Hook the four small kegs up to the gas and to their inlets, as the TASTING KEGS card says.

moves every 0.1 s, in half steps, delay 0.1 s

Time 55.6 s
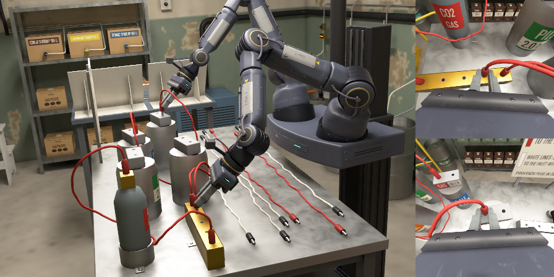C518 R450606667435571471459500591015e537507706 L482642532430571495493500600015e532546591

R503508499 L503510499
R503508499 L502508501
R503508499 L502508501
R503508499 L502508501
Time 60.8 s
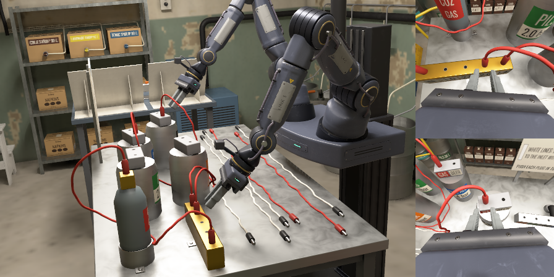C518 R460606670438574472456496590025e545505708 L491643533433574495497504600025e565529542

R574464523528480486500 L544464504484520475500
R570472535531480485500 L544464504482520474500
R561482543531480485500 L544466507481520473500
R548498554531478485500 L547474510481522473500
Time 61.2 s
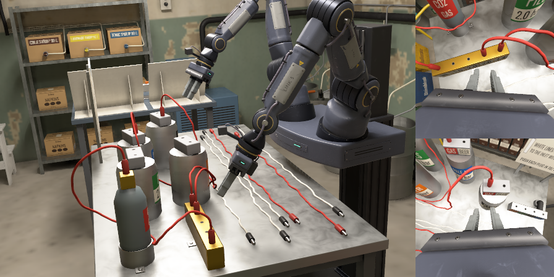C518 R475599675449583480443485581025e562503714 L500635533445584494512515598025e577522542

R535512568531478485500 L548484516481522473500
R525524578531480485500 L548496520482520474500
R522530583531480485500 L552504527482520474500
R521532585529480484500 L555508529481520473500
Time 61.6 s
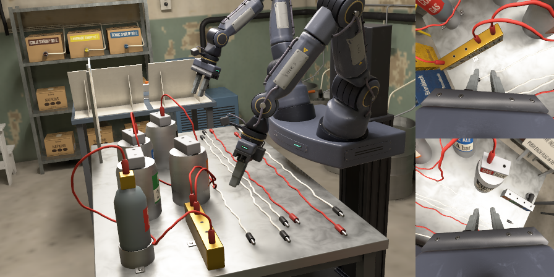C518 R483601688460591492429475566025e567504716 L510632536461591489530525592025e582517544

R521530585528478486500 L554510530481522473500
R520532582530478487500 L552510529481520473500
R520538582530480487500 L555510529481520473500
R520544578531480485500 L553510528481520473500
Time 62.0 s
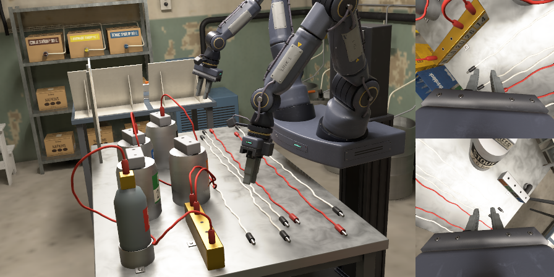C518 R487608706470595506417471548025e564503715 L521634542477595480549529582025e580514550

R521546574530480487500 L552510529482520474500
R520548571530480487500 L552508529482522474500e481502514
R522550572530480487500 L553508528482520474500
R520550571530480487500 L552508527481520473500
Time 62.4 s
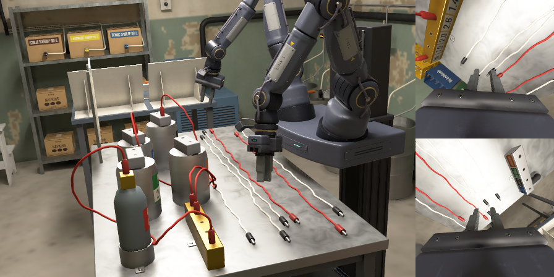C518 R491618722478595523408472529025e555503710 L532636548491595469566529569025e576513555

R517550572530480487500 L552508527481520473500
R519550573530478487500e408522455 L549510523481520473500
R520550571530478487500e399532448 L543516517481522473500
R517548564530480487500e402542466 L533526507482520474500
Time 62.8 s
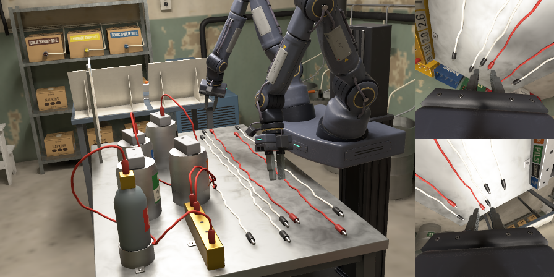C518 R495629737482590540403477508025e538506704 L542638553503590456580524554025e569515560

R514550556528482486500e414550498 L523532497484520475500
R508554548527482488500 L515538490482518474500
R502560538527480488500 L511544485482520474500
R498562529526480490500 L507546483481520476500
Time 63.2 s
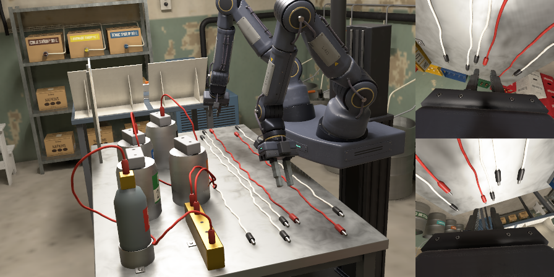C518 R498640749485582556401488491025e519516701 L547644553512582444591513539025e555522564

R495556520524482490500 L507540483484518480500
R497546517518486492500 L508530486486514483500
R500530509512490495500 L505520491492508489500
R502514505 L503510495497504494500
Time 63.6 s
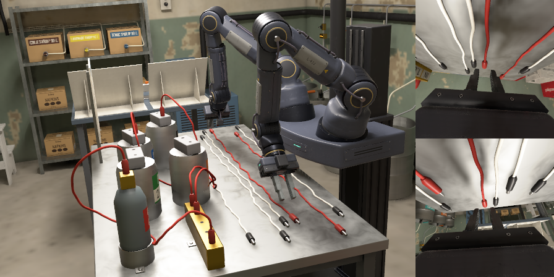C518 R496652754483573566403498477025e504532703 L548653550516572433597502526025e542535570

R502504501503498499500 L504504497
hold
L503500499
hold
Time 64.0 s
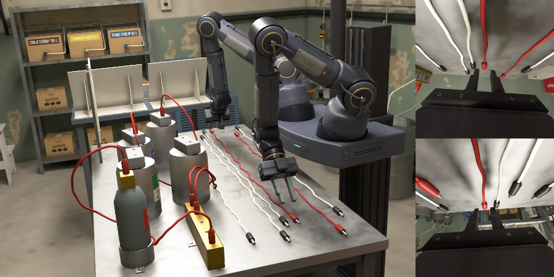C518 R496655755482571568403500475025e501536703 L548654549517571432597500524025e540537571

hold
hold
L503500499
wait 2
R500502512 L503506490500496500500
R498508524500502500500 L504512484500492500500
R496516532 L507518479500492500500
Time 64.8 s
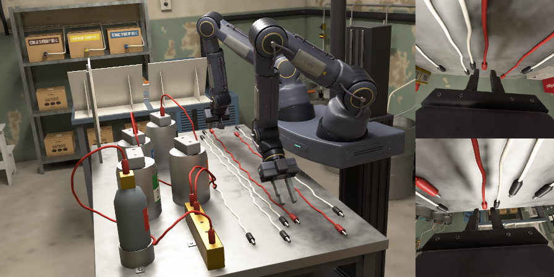C518 R496655757482571568403500475025e501536704 L549655548519571432597500526025e540537570

R493520533 L509522475
R494522531 L511524472
R495520525 L510522474
R497518521 L507518479
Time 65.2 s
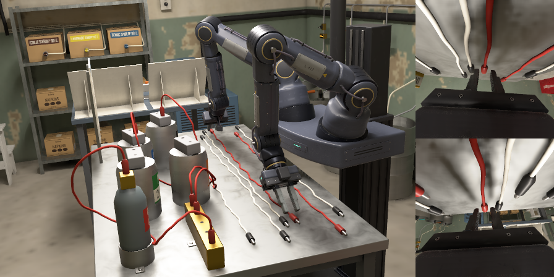C518 R494660764483571568403500476025e500541708 L550660543521571432596500529025e538541567

R498514515 L506512485
R500508509 L503508490
R500502504
R502500501 L504502497
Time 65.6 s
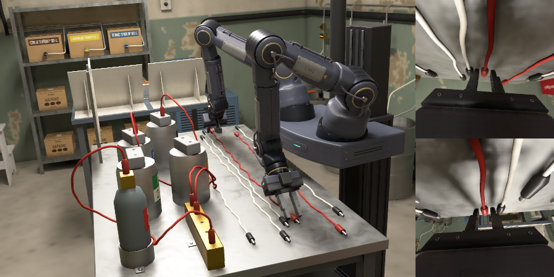C518 R494662766483571568403500476025e499544711 L551663540520571432596500529025e538544565

hold
hold
R503498499502500501475 L503500499500498500475
hold
hold
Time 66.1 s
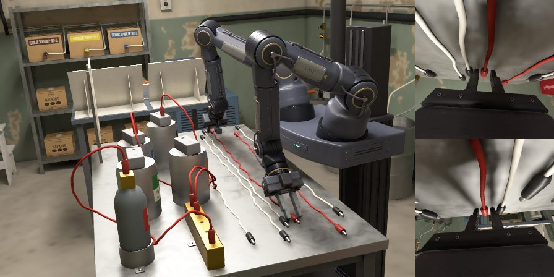C518 R494663766483571569403500476023e499545711 L551663540521571432596500529025e537544565

hold
hold
hold
hold
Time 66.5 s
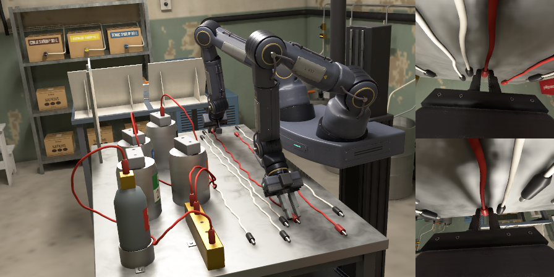C518 R494663766483570569403500476015e498545711 L551663540521571433596500530015e537544565

hold
R503486495 L501488503
R504470489497502501500 L500476509501500503500
R508446482495502502500e527442476 L498460515503498506500
R510428474492504502500e543422469 L496452519505496507500
R510410466489506503500 L496448519509492509500
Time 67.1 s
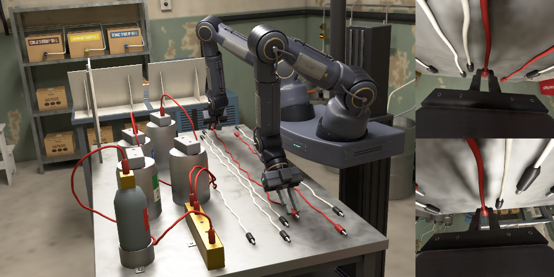C518 R494657765483572568403499477015e502538708 L551658542520572433595501530015e540539565

R508400461484510505500 L496448519511490513500
R508408454482510504500 L497452517514490517500
R506422448484510505500 L498458515512490516500
R501432441485508506500e576438455 L498460512513488514500
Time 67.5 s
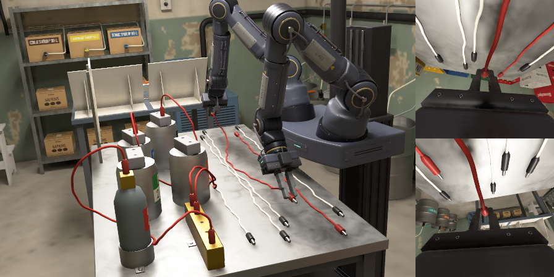C518 R496638757485578561402494482015e517518700 L549648546517578440593507536015e551526564

R498438435485508506500e593442497 L496462511513490514500
R499442428484508505500 L496462511513490514500
R501440420482510504500 L492458509512490516500
R501434413479510504500 L488454505514488517500
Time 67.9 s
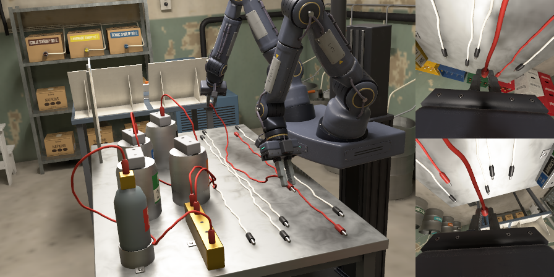C518 R495625743484583553401488489015e536506698 L548640548513585448589513544015e564517561

R499430408479510504500 L482454499514486517500
R499430408479510504500 L478456494514486517500
R497432407482510504500 L475456491515488518500
R499438408482510504500 L476454489514488519500
